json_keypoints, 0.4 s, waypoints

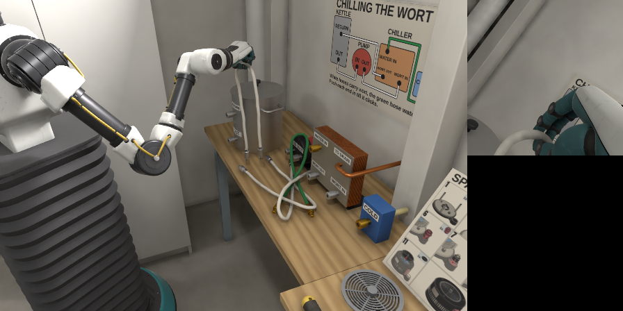R 601 -307 415, 70 8 -71, 71 5 70, 0, tips 17 42 123, 24 56 125, 6 56 125, -10 43 56, -22 42 51. Base. Camera -258 -1028 726, 63 59 -51, 66 -75 -5
{"arm": {"points": [517.0, -317.0, 500.0, 594.0, -307.7, 407.8, 608.1, -306.8, 421.9], "thumb": [16.5, 41.8, 122.9], "index": [23.5, 55.8, 125.2], "middle": [5.5, 56.0, 125.5], "ring": [-10.0, 43.2, 55.9], "little": [-21.9, 41.7, 50.9]}, "base": [0.0, 0.0, 0.000]}

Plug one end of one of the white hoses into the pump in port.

{"arm": {"points": [531.2, -327.0, 489.7, 604.4, -301.5, 397.5, 618.0, -297.3, 411.6], "thumb": [19.8, 73.5, 106.0], "index": [19.7, 38.9, 117.9], "middle": [4.9, 38.0, 115.2], "ring": [-10.2, 43.1, 55.6], "little": [-21.5, 41.6, 51.0]}}
